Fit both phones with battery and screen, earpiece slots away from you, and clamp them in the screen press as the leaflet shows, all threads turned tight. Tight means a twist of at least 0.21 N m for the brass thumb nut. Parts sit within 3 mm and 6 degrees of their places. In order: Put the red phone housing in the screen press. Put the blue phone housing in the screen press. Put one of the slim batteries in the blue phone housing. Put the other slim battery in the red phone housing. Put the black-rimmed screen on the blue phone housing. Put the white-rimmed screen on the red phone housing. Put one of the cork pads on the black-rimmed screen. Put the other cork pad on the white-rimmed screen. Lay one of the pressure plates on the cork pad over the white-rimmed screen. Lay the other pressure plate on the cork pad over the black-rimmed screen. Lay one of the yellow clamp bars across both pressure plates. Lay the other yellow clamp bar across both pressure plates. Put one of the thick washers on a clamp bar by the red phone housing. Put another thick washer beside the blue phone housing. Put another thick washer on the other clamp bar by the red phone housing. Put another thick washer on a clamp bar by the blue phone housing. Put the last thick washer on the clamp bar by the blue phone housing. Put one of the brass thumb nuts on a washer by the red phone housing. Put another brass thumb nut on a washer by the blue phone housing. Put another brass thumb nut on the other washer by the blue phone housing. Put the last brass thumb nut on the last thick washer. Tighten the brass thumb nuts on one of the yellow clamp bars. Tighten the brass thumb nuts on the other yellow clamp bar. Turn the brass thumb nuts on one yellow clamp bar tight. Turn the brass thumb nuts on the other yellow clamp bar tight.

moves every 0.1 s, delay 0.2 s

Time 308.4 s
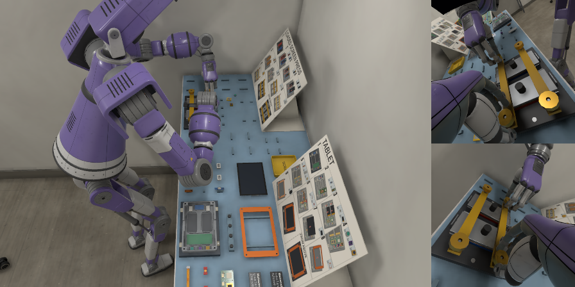C547 R490767528500600500517500598018t515534622i524568625m505566625r490541559e480741433 L489767578500600500477500597039t516480625i524426626m506426626r490460566e416719587

R499500499499518500500
R499500499499518500500r500501498
R499500499500519500500
R499500499500519500500
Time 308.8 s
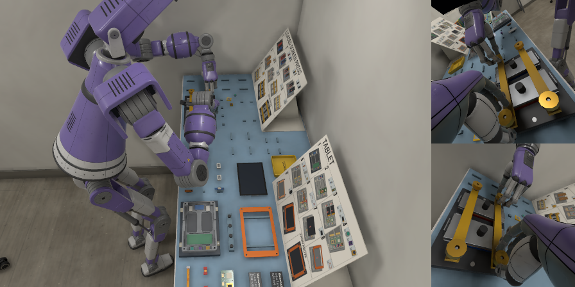C547 R490767528500600500538500593017t512535622i525568625m504565624r490542557e475744435 L489767578500600500477500597039t516480625i524426626m506426626r490460566e416719587

R499500500500519500500t509527487i496479493m501483493r500501499
R499500500499519500500e488506511
R498500500499519500500
R498500500499517500500t512528487
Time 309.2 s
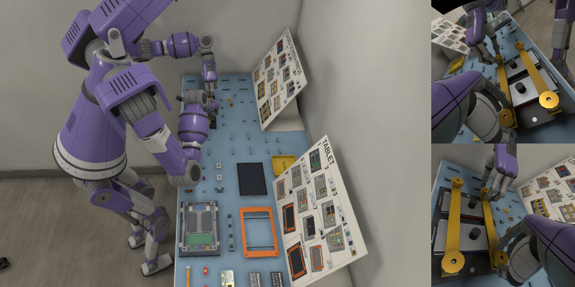C547 R490767528499600501560500580016t510535622i526567625m505565624r490543555e469747439 L489767578500600500477500597039t516480625i524426626m506426626r490460566e416719587

R498500500500512500500
hold
Rt515528487
hold
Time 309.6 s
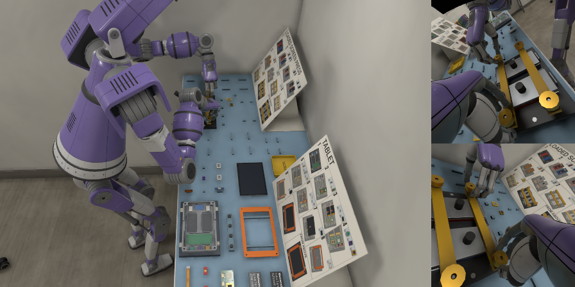C547 R490767528500600501573500569014t508535622i526566625m505563624r490543555e466748442 L489767577500600500477500597039t516480625i524426626m506426626r490460566e416719587

Rt513521492i496484495m500490496
R500500502t504508498i498495499m500497499
R502500504t499500500i500501500m500501500
R502500504t500499500i500502500m500502500
R502500503500497500500t501502499i500501500m501500500
R501500502500482500500t502502499i500501500m500501500
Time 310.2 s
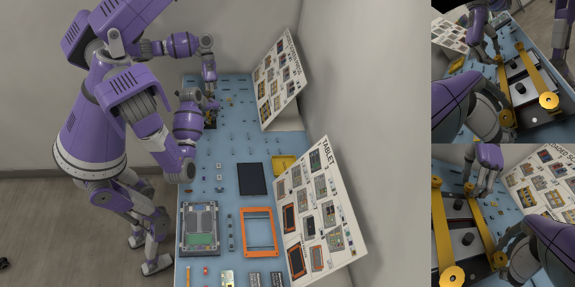C547 R490767529499600500573500569019t507532622i526567625m505564624r490543555e466748443 L489767577500600500477500597039t516480625i524426626m506426626r490460566e416719587

R501500501500466500500t502500499i500504500m500504500
R501500500500456500500t505492501i499507500m500509501r500498504
R501500500500456500500t507490502i498505500m501507501r500499505
R501499500501471500500t507490502i498502500r500499505
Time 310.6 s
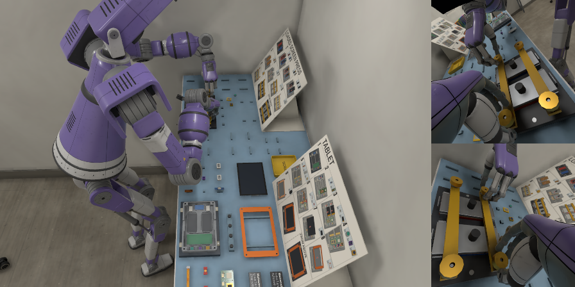C547 R490767529500600500541501591027t509528622i526571625m505568624r490543556e475744437 L489767577500600500477500597039t516480625i524426626m506426626r490460566e416719587

R501499500501489501500t504496501m501501500r500499506
Rt501500500i499499500r500499505
Rm500501500r500499504
R500500500t500503500i500498500m500498500
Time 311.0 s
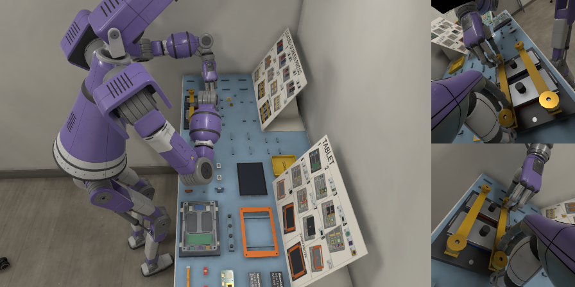C547 R491767529499600500517500599038t515520624i524573625m506572625r490541564e481740434 L489767578500600500477500597039t516480625i524426626m506426626r490460566e416719587

R498500498t500508500i500493500m500492500
R496500496t500511500i500489500m500489500r500500501
R497500496t500508500i500492500m500493500
Rt500505498i499497499m500498498r500500499
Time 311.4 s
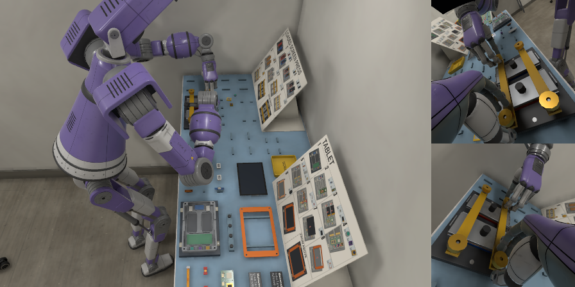C547 R490767528499600500517500599025t515527624i524568626m506567626r490540566e481740434 L489767578500600500477500597039t516480625i524426626m506426626r490460566e416719587

Rt502515494i498491496m500491495r500500497
Rt503527488i497484494m499485492
Rt503528488i497482494m499483493r500500497
Rt503528488i497480494m500481493r500500497
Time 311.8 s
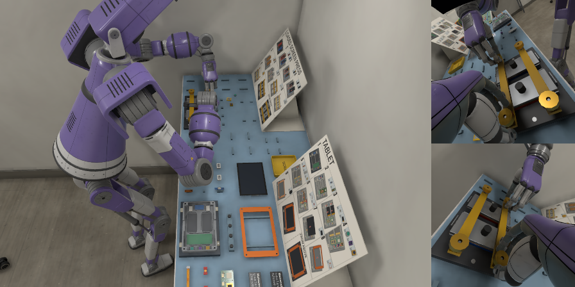C547 R490767528499600500517500599019t516533622i524568625m506567625r490540564e480740433 L489767578500600500477500597039t516480625i524426626m506426626r490460566e416719587

hold
Rm500481492r500500497
R499500499499501500500
R498500499499507500500r500501497
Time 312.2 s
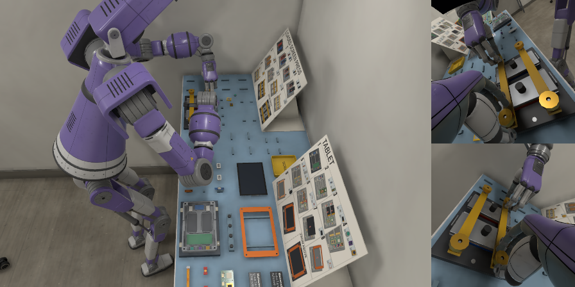C547 R490767528499600501517500599019t515533623i524567625m506566625r490540560e480740433 L489767578500600500477500597039t516480625i524426626m506426626r490460566e416719587

R498500499500513500500
R498500499500517500500
R499500499500518500500t505529487r500501498
R499500499499519500500
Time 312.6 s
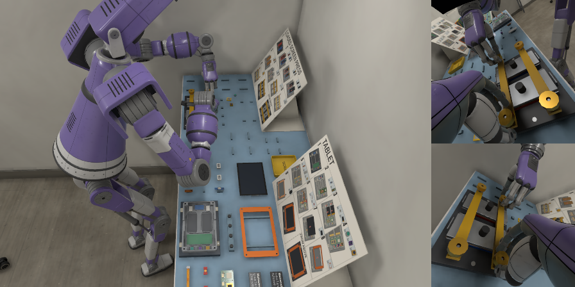C547 R489767528499600501532500595018t513533623i524566625m506567625r490541557e477743435 L489767578500600500477500597039t516480625i524426626m506426626r490460566e416719587

R499500499499519500500
R499500499499519500500t510529487i497483494r500501499
R500500499500520500500
R500500499500520499500t514529487i497485494m499478490r500501500
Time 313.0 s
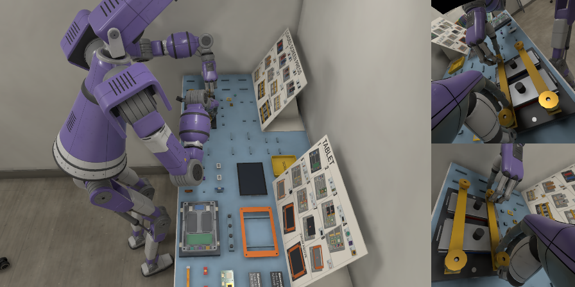C547 R489767529499600500554500584018t508534622i525564625m506568626r490542556e471746438 L489767578500600500477500597039t516480625i524426626m506426626r490460566e416719587

R500500499499519499500
R499499499499512500500t516529487i496484494m499480491
hold
Rt517529487i496483494m499482492
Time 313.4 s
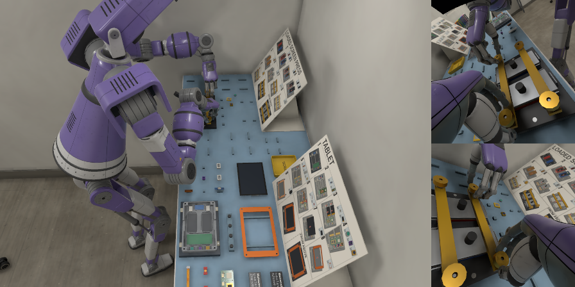C547 R489767529500600500572500570016t507534622i525565625m506566625r490543556e465748442 L489767578500600500477500597039t516480625i524426626m506426626r490460566e416719587

hold
Rt514522491i496487495m500486494
R500500501t505508498i498495499m500495498
R503500503t500499500i500501500m500501500
Rt500499500
Rt501500500i500502500m500503500
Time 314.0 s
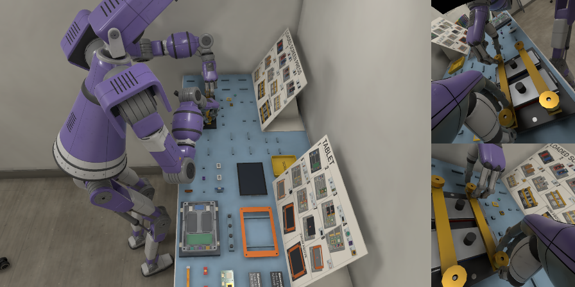C547 R490767529500600500572500569019t507532622i525565625m505565625r490543556e465748443 L489767577500600500477500597039t516480625i524426626m506426626r490460566e416719587

Rt501500499i500503500m500503500
Rt502494500i500506500m500506500r500499502
Rt506490501i499507500m500507500r500499505
Rt509489501i499504500m501504500r500499505
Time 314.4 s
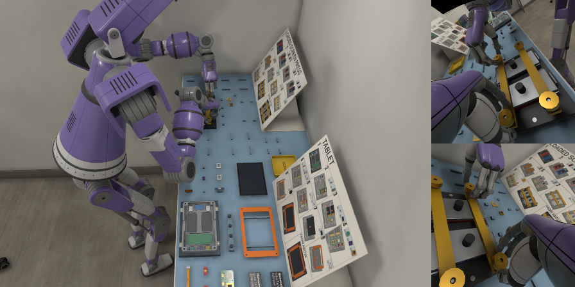C547 R490767529500600500572500569026t507528622i525569625m505569625r490543556e466748443 L489767577500600500477500597039t516480625i524426626m506426626r490460566e416719587

Rt506494501r500499505
Rt503499501r500499505
R500497500i499500500r500498505 L500498500i500501500
R500484500t501506500i499498500m500498500r500499502 L499485500500499500500
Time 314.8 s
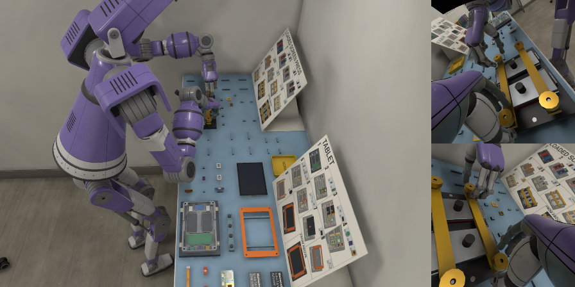C547 R490767529500600500573500569040t515519624i524573625m506574625r490541563e466748444 L489767578500600500477500597039t516480625i524426626m506426626r490460566e416719587

R499470500500498500500t500501500i499501500m500501500r500499501 L495474500500495500500
R491469500500488500500i500500501m500500501e516494506 L485477500500485500500
R481477499500477500500i500501500r500500501 L473488499500475500500
R475489498499469500500 L467496498500469500500
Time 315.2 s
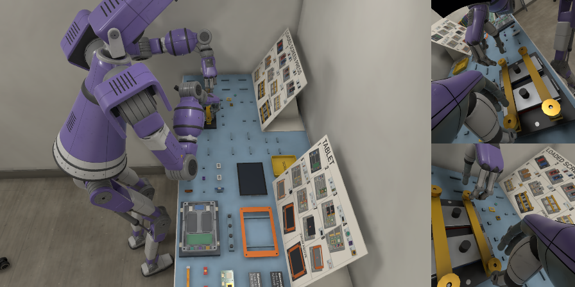C547 R489758529500600501568500573037t515521624i523574625m506574625r490540566e469747446 L486759577500600500469500595039t516480625i524427626m506426626r490460566e411718590

R473495499500467500500 L467500498500468500500
R473500499500466500500 L471508499499472500500e445496504
R475504499500468501500 L477515499499478500500
R479515499500473501500 L486520500499486500500
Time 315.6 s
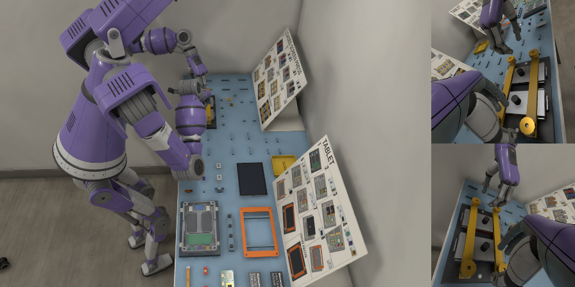C547 R478755529501600500530500595038t515521624i523573625m506573626r490540566e474745442 L473759577499600501432499574039t516480625i524427626m506426626r490460566e387719592

R484527500500480501500 L494520499500494500500
R491530499500489501500 L499513500500498500500
R496525500
R499514500500499500500
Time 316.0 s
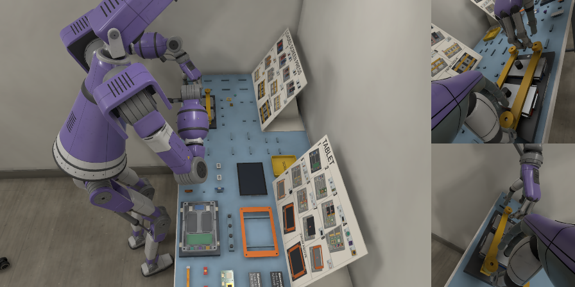C547 R472763529500600500501500600038t515521624i524573625m506573626r490540566e475744437 L470767577499600500423499564039t516480625i524427626m506426626r490460566e380719591

R500506500
hold
hold
R499500497t500502500i500498500m500496499 L497500502t499497500i500504500m500503500
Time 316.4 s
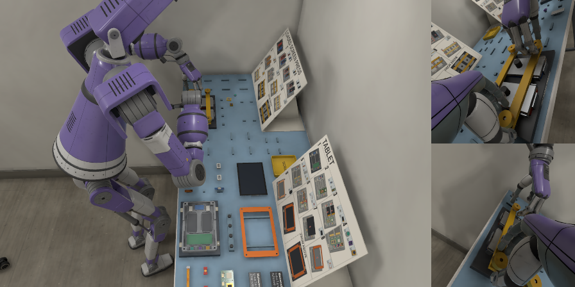C547 R471767529500600500500500600038t515521624i523573625m506573626r490540566e474744435 L470767577499600500423500564039t516480625i524427626m506426626r490460566e380719591

R498500495t500508500i500493500m500491499 L496500505500500499500t499491500i500510500m500509500
R499500496t500511500i500489500m500488499 L496500504t500488500i500512500m500513500
Rt500510500i500489500m500498500 Lt500490500i500507500m500506500
R500501498500500500500t501504499i499498499m500497498r500500499 L499501501t500495500i499502499m500500499
Rt502514494i498493497m499491495r500500497 Lt500496499i498509498m500506498
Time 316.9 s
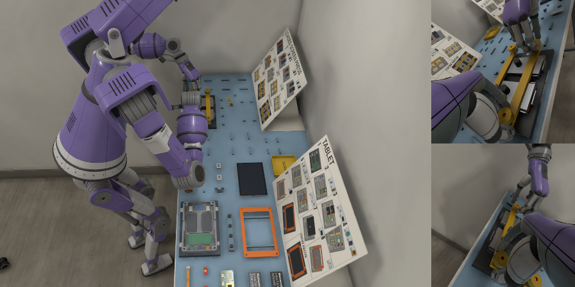C547 R471766528500600500500500600024t515529624i524568626m506568626r490540566e474744434 L469766578501600500423501564023t515471625i525433627m506434627r490460566e379719591

Rt503527488i497486495m499484493 Lt501486495i497514496m500512496r500500497
Rt503527487i498483494m499482492r500500497 Lt503477491i497520494m500517494
Rt504528488i498480494m500479492r500500497 Lt503475490i497520494m499516493r500500497
Li497518494r500500497
